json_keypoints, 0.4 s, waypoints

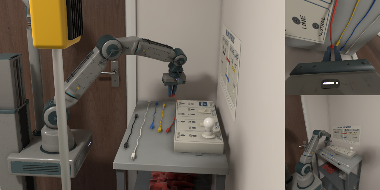R 570 323 944, -13 35 -93, -93 -36 -1, 11. Base. Camera 595 -1491 1482, -9 95 -29, 100 10 0
{"arm": {"points": [585.2, 280.6, 1054.7, 583.9, 328.5, 943.7, 555.2, 317.4, 943.4]}, "base": [0.0, 0.0, 0.000]}

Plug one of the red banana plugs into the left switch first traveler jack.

{"arm": {"points": [586.4, 261.7, 1090.7, 590.1, 273.3, 970.9, 574.9, 260.3, 970.9]}}
